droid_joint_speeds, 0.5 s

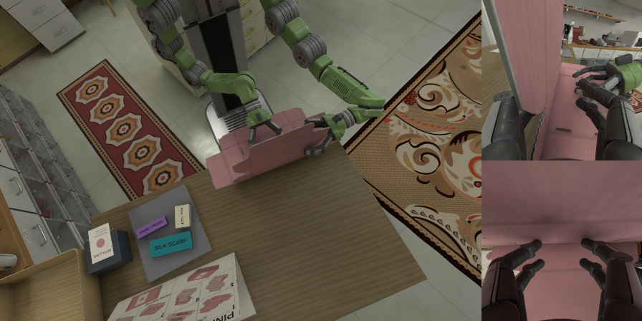R joints -31 -18 47 89 -9 -77 -37, 597 -18 910, 88 -1 -48, 1 100 1, 60, tips 18 -38 147, 18 38 147, -18 38 147, -18 -38 147. L joints 13 42 19 32 125 -129 54, 654 86 964, 2 -98 -21, -99 -4 10, 50, tips 18 33 147, 18 -33 147, -18 -32 146, -18 32 147. Torso joints 616. Base. Camera 966 -161 1771, -39 3 -92, 37 92 -13

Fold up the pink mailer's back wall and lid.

[0.00, 0.00, 0.00, 0.00, 0.00, 0.00, 0.00, 0.54, 0.000, 0.000, 0.000, 0.000, 0.000, -0.002, 0.000, 0.000, 0.000, 0.000, 0.000, 0.000, 0.03, -0.24, 0.08, 0.22, 0.22, -0.28, -0.44, 0.61, 0.000, 0.000, 0.000, 0.000, 0.000, 0.000, 0.000, 0.000, 0.000, 0.000, 0.000, 0.000, 0.000, 0.000, 0.000, 0.000]
